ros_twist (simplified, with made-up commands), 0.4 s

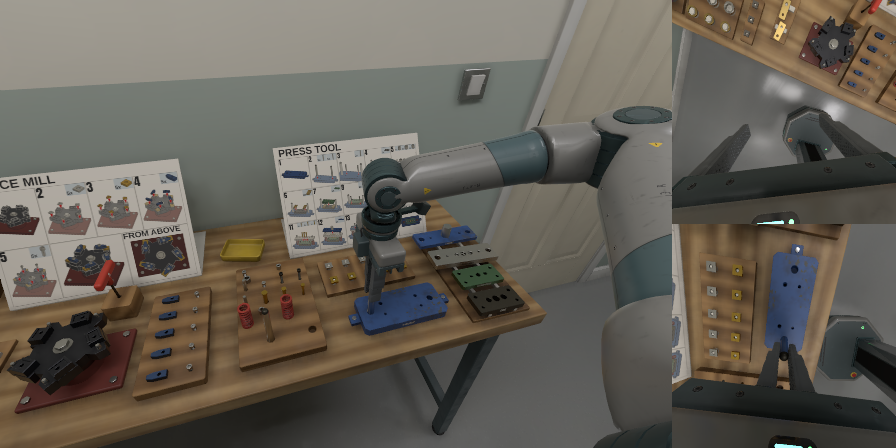R 502 -276 910, 1 0 -100, -99 14 -1, 15. L 389 403 1125, 0 0 -100, 41 -91 0, 128. Base. Camera 132 -32 1421, 73 -31 -61, -39 -92 0

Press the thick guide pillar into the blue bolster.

right_twist: {linear: {x: 0.000, y: -0.003, z: -0.009}, angular: {x: 0.00, y: 0.00, z: 0.00}}
right_gripper: {position: 0.000}
left_twist: {linear: {x: 0.000, y: 0.001, z: 0.000}, angular: {x: 0.00, y: 0.00, z: 0.00}}
left_gripper: {position: 0.128}
cmd_vel: {linear: {x: 0.000, y: 0.000}, angular: {z: 0.000}}
